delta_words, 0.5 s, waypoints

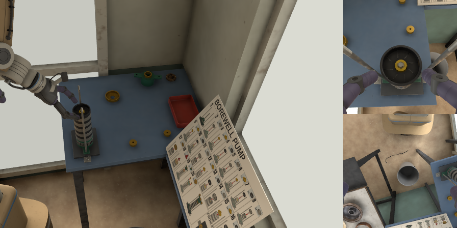R -329 637 502, 0 100 0, 9 0 100, 126, tips 0 -74 146, 0 74 147. L -213 886 778, 59 79 16, 26 0 -97, 56, tips 0 36 146, 0 -36 146. Base. Camera 1080, 8 75 66, 99 -11 0

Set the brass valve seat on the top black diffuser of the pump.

R right 0 tipaway 0 L left 36 up 58 away 72 tipnear 1 ccw 10 tipleft 2 open 8t500504500i500496500 B500500500
